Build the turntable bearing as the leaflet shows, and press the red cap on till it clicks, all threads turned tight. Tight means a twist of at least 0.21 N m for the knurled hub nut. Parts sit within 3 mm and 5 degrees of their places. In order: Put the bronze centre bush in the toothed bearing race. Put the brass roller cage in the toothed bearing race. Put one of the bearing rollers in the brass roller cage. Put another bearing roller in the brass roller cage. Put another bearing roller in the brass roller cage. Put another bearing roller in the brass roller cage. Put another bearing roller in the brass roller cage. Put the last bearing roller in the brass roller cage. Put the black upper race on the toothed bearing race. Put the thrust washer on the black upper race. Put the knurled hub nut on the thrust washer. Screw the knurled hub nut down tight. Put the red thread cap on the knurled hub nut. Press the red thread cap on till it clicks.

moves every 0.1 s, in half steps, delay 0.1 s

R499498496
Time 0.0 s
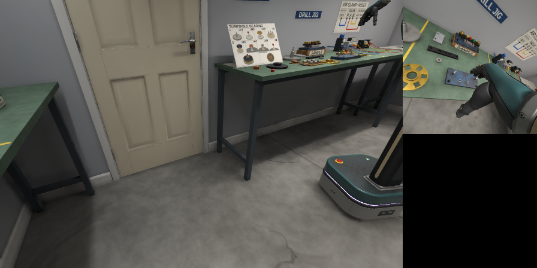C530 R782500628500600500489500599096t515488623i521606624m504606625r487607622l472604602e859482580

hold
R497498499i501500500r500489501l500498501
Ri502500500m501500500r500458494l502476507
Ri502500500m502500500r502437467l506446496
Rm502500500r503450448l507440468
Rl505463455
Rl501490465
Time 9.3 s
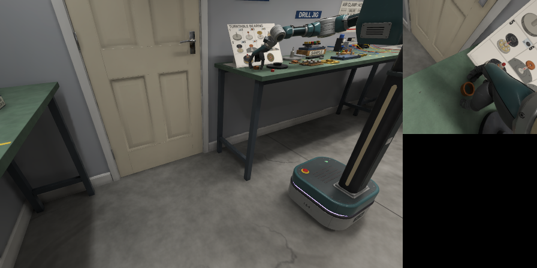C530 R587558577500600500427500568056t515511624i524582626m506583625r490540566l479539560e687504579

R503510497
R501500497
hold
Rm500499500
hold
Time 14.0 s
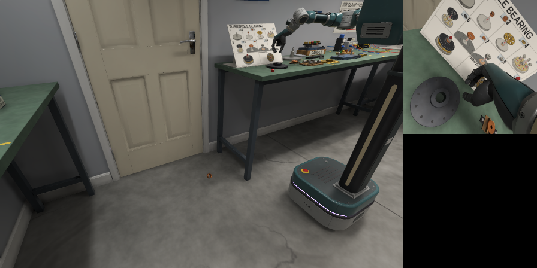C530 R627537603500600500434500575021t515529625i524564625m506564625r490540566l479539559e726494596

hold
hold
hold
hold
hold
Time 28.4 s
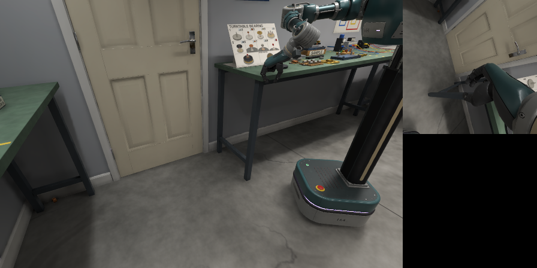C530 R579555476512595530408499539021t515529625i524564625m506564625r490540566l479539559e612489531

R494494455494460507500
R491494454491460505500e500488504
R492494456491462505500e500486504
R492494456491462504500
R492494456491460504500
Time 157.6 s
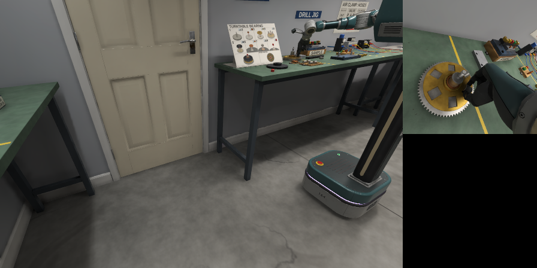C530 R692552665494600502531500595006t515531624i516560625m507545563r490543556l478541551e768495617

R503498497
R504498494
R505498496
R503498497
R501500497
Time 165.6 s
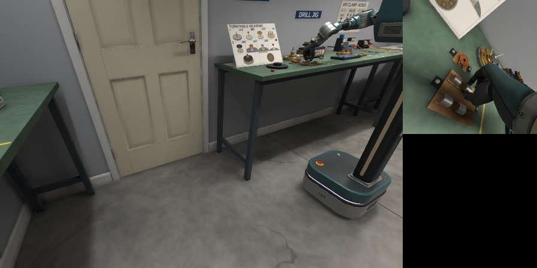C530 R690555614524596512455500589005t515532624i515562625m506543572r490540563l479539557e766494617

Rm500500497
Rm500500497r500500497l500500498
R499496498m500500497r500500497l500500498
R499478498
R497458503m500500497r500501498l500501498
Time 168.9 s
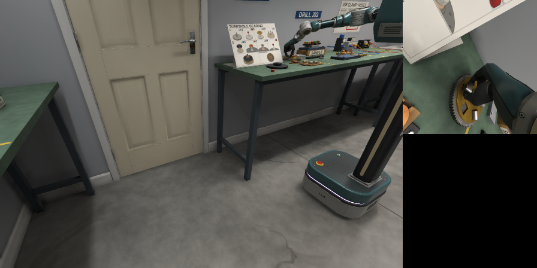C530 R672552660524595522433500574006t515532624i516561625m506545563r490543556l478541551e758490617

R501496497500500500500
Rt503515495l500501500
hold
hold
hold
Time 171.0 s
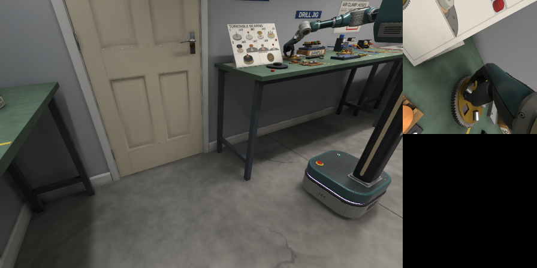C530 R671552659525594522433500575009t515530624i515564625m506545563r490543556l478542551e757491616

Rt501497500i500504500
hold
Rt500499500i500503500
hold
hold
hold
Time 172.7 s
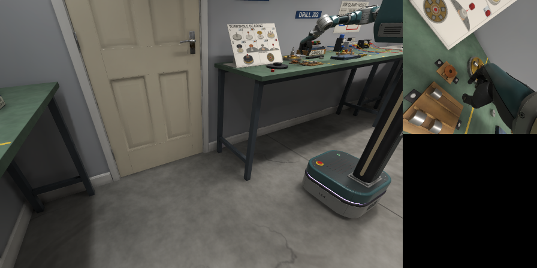C530 R687545622523596516448499585017t515525624i515569625m506543573r490540564l478539558e768488618

R538508409498512501500
R525516437498508501500r500501501
R512524463
R503518486500504500500
hold
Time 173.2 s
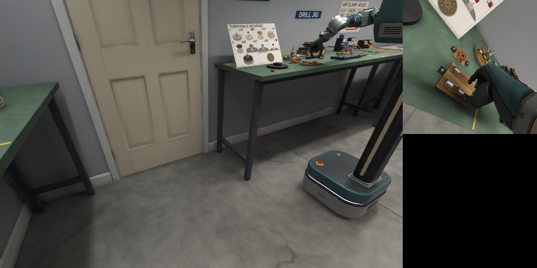C530 R695548603522597512455499589017t515525624i515569625m506543573r490540566l479539559e767493617

hold
hold
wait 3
R499502498
R501506497499498498500
R501510497
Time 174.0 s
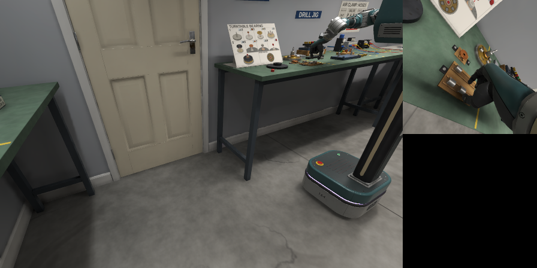C530 R695549603523597512456499590017t515525624i515569625m506543573r490540566l479539559e766494617

R501512497
R499512498
R499512498
R499512498
R501512497
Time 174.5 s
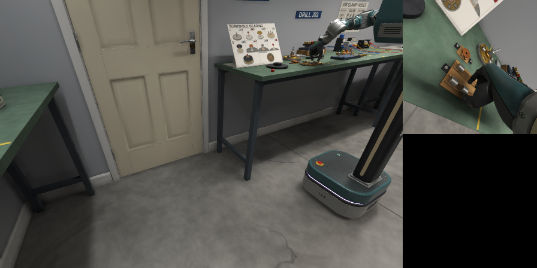C530 R695552603523597512455500589017t515525624i515569625m506543573r490540566l479539559e767495617

R499510498
R499510496
R499510496e500498500
R499512496
R499510498
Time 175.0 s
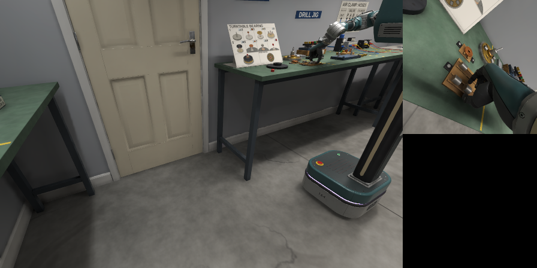C530 R695555603523597512455500589017t515525624i515569625m506543573r490540566l479539559e766496617

R499512498
R499500498
hold
Ri499500501
hold
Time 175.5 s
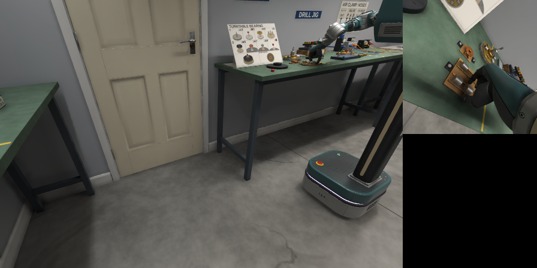C530 R695556603523597512455500589016t515525624i515569625m506543573r490540566l479539559e766497617

hold
R501500497
Ri500501500
R502498499497500499500
R502494499t500501500i500497500
Rt500504500i500494500
hold
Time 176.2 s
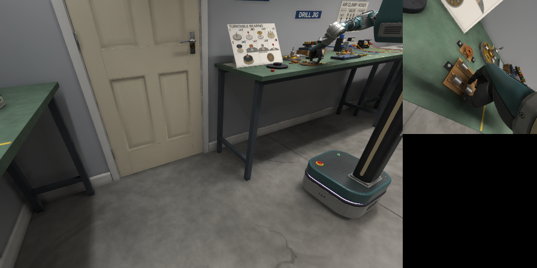C530 R696555603523597511455501589015t515525624i515568626m506543574r490540566l479539559e767496617

Rt500504500i501494500
Rt500504500
Rm500500501
Rt500501500
Rt501504499i501493498m500501500
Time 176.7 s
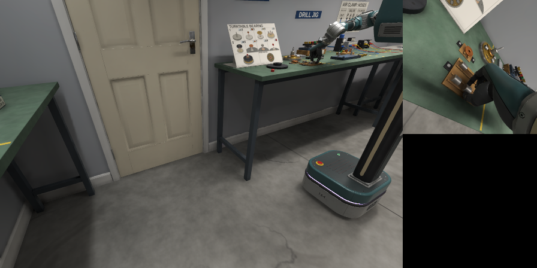C530 R696555603523597511455501589008t515530624i516562626m506543574r490540566l479539559e767496617

Rt501510497i502487496m500500497r500500497l500500498
Rt501515495i502483494
Rm500500497r500500497l501500497
Rm500500497r500500497
Rm500500497r500500497l501501498
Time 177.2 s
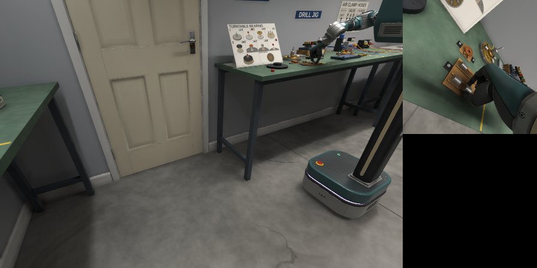C530 R696555603523597511455501589006t515531624i515560625m507544571r490540563l479539557e767496617

Rm500500497r500500497l500500498
hold
R499496498m500500497r500500497l500500498
R500480500
R499458503500498500500m500500497l500501498
R495444515501486502500m500500497r499501498l500501498
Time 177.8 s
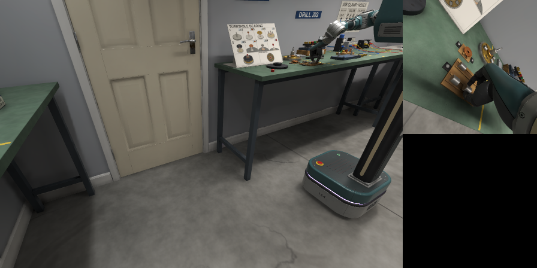C530 R696553603524597511455501589006t515531624i515560625m507544566r491540558l479540553e767495617

R492444531500474500500
R490460542502468499500
R488480547500464500500m500501499r500502499l500501499e547472499
R487494550500462500500
R489498551500462500500
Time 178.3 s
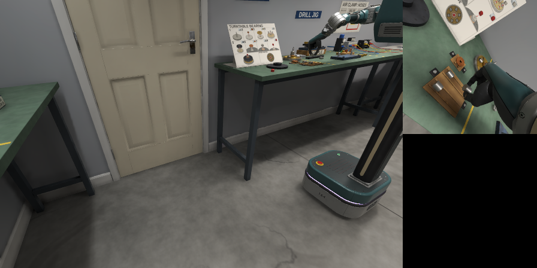C530 R693543613520597516434501575006t515531624i515560625m507544563r490542556l478542551e776488618

R489502549501462502500
R489502549501462502500
R489502549501462502500
R489500549502464499500
R489500549502464499500e520486497
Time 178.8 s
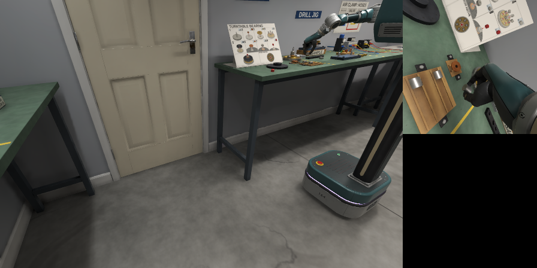C530 R690544626513597522413501549006t515531624i515560625m507545563r490543556l478542551e786486617

R488500547500462500500
R489500549501462502500
R489502549501462502500
R489502549500462500500
R489500549500462500500
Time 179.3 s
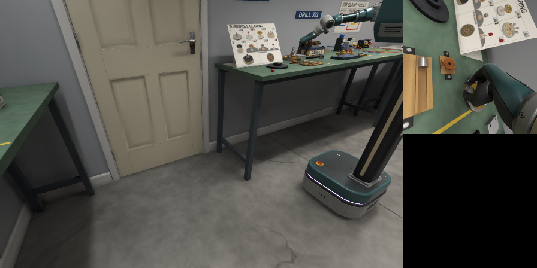C530 R687544640505597525402500519006t515531624i515560625m507545563r490543556l478542551e790484616

R489500549500462500500
R489502549501462502500
R490504547501466502500
R491506540503470501500
R494514524502478499500
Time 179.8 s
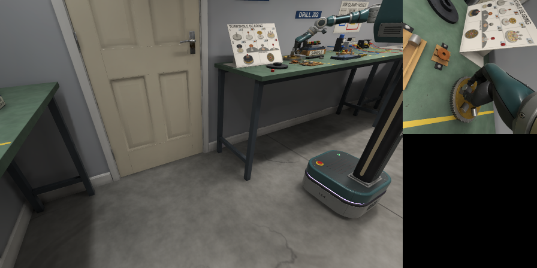C530 R684545653497597525401500488006t515531624i515560625m507545563r490543556l478542551e786486617

R495522510500488500500e484516502
R498518501500494500500
hold
hold
hold
hold
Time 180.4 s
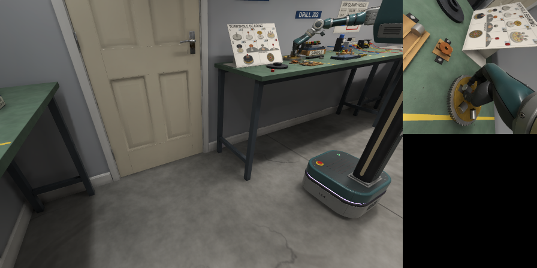C530 R684549656494597525402500479006t515531624i515560625m507545563r490543556l478542551e783489617

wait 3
R499500496504502500500
R498506494511502502500
R497508493513502501500
R498508494509500501500
R497508497
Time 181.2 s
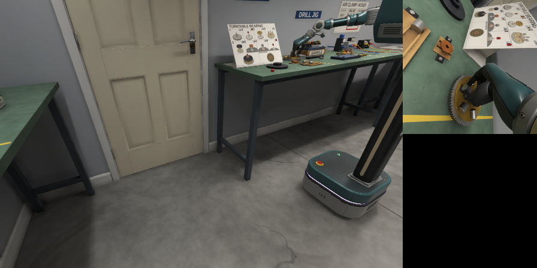C530 R683550656494595531402500481006t515531624i515560625m507545563r490543556l478542551e784489617

R499512498
R499510498
R499510496
R499498498
hold
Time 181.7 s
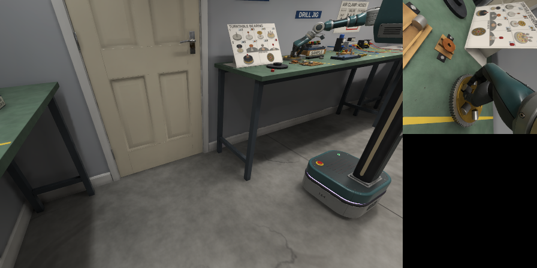C530 R683552656493594532402500480006t515531624i516560625m507545563r490543556l478542551e784490617

R499498498
hold
hold
hold
R500498494
R501498491
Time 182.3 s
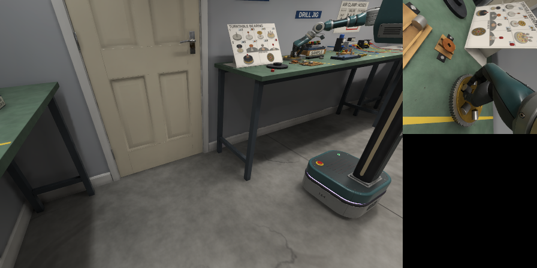C530 R683552656494594532402500480007t515531624i516560625m507545563r490543556l478542551e784490617

R501498491
R501498491
R501500491
hold
R500502494
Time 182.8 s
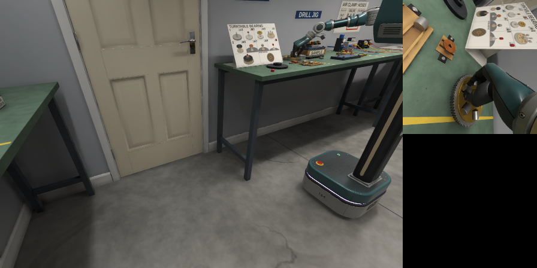C530 R683552655493594532402500480006t514531624i516560625m507545563r490543556l478542551e785490617

hold
hold
hold
R499498496500500500500
hold
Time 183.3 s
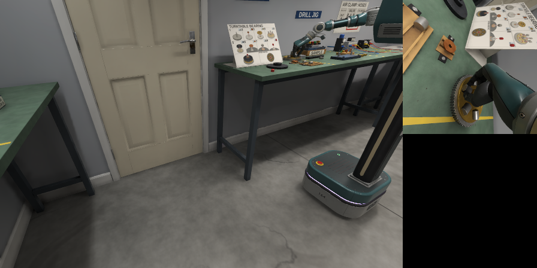C530 R683552655493594532402500480006t514531624i516560625m507545563r490543556l478542551e785490617

hold
hold
Rt502509498i502491497
Rt500502500i500498500
Rt500499500i500501500
Rt500499500i500501500
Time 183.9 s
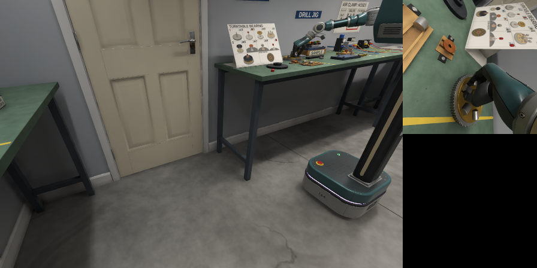C530 R683552655493594532402500480008t514530624i515561626m507545563r490543556l478542551e785490617

Rt500498499i500502499
Rt500498500i500502500
Rt500496500i499506500m500499503r500499502l500499502
Rt501498500m500499504r500499503l500499503
Rt501499500m500497506r500498507l501498506
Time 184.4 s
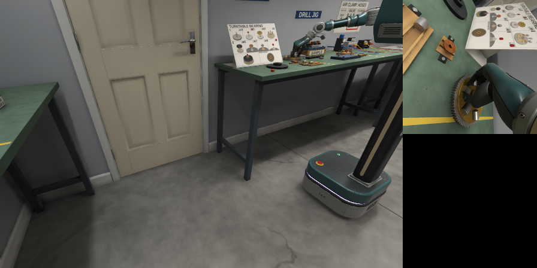C530 R683552654493594532402500480014t514526624i515566625m507544564r490542557l478541552e785490617

Rm499500507r500499506l500499504
Rl500500503
Rm500501504r500500502l500500502
Rr500500502
Rm500500502r500500502
Rr500500502l501500501
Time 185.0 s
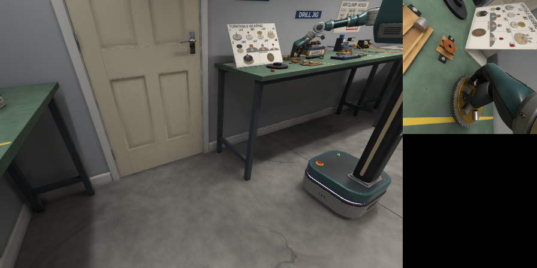C530 R683552655493594532402500480015t515526624i515568625m507543573r490540565l478540558e785490617

R500492496
R503472490
R512452474l500499501
R525442448
R537446424
R542456413e561470486
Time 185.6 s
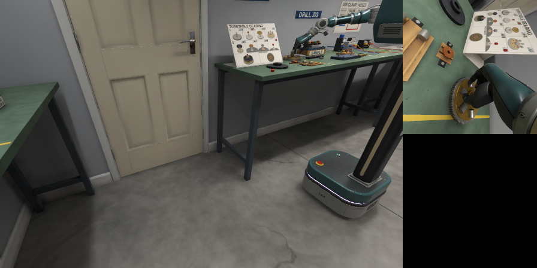C530 R686544650493594532402500480015t515526624i515568625m506543574r490540566l479539559e790486616

R538470419e554478484
R528482438e540488487
R519494459e524496491
R507496480
hold
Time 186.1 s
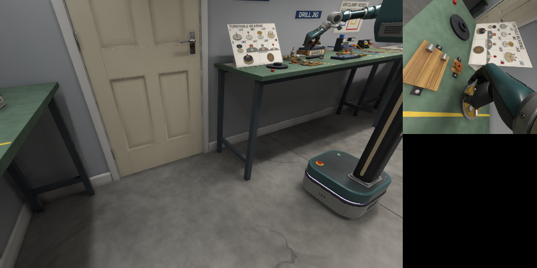C530 R695537633493594532402500480015t515526624i515568625m506543574r490540566l478539560e801481612

R499498496
hold
B500499503
B502493515
R499500498 B504484533
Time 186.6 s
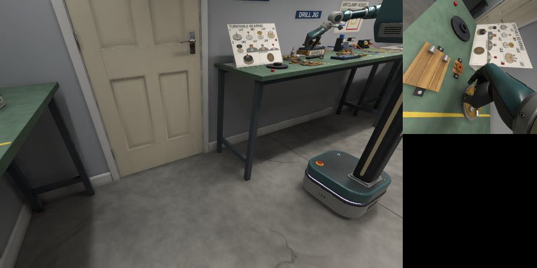C530 R694537632493594532402500480015t515526624i515568625m506543574r490540566l478539560e802481612

B506475551
B507470562
B508469565
B507472558
B505479545
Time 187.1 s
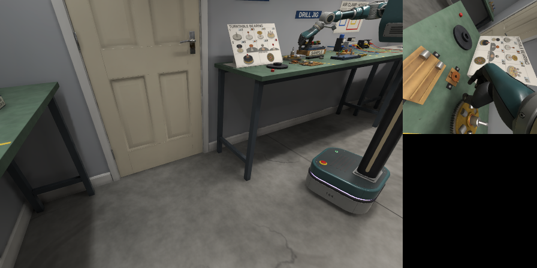C530 R680537630487595530408500462015t515526624i515568625m506543574r490540566l478539560e791481629

B503488525
B501494513
B499492517
B499484535
B499474554
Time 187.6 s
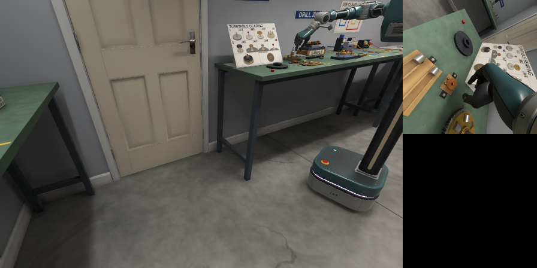C530 R673537627485594529412500453015t515526624i515568625m506543574r490540566l478539560e782481638

B500468563
B500467564
B500472555
B499480540
B499491520
